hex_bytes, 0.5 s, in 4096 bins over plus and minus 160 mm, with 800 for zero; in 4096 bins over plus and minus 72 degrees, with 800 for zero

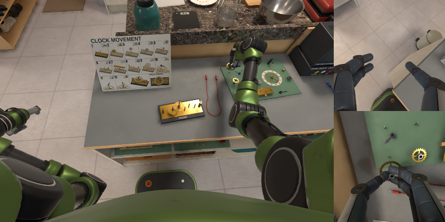R 382 718 665, 2 99 13, 14 12 -98, 0, tips 0 -8 146, 12 8 147, -12 6 147. L -560 587 252, -41 84 36, 66 0 75, 67, tips 0 43 145, 12 -41 147, -12 -41 147. Base. Camera 822, 0 90 44, 100 0 0

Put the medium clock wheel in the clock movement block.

311B195F1925856723FFF8008008008008008008008008008007FB802800800800791800800800800800800800800800800800800
